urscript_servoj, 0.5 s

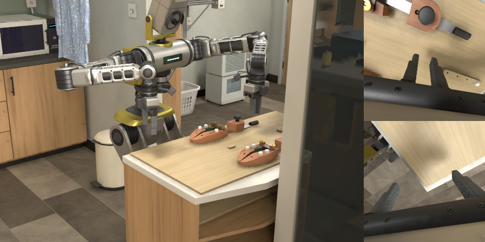R joints 106 87 -98 130 -84 96 -18, 307 -337 109, 0 0 -100, 87 -49 0, 106. L joints 102 24 -101 85 -78 85 -120, 485 84 105, 0 0 -100, 0 100 0, 24. Torso joints 375. Base. Camera 1502 -1495 712, -63 70 -33, 74 67 1
servoj([1.8556, 1.5207, -1.7096, 2.2652, -1.4630, 1.6723, -0.3134]) # right
rq_move(9) # right
servoj([1.7822, 0.4122, -1.7611, 1.4874, -1.3654, 1.4833, -2.0964]) # left
rq_move(200) # left
set_torso([0.375])
set_base([0.000, 0.000, 0.0000])

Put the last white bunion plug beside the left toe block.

servoj([1.8549, 1.5202, -1.7102, 2.2650, -1.4643, 1.6715, -0.3131]) # right
servoj([1.7616, 0.6094, -1.7747, 1.2949, -1.3945, 1.5246, -2.3500]) # left
set_base([0.000, 0.000, 0.0001])
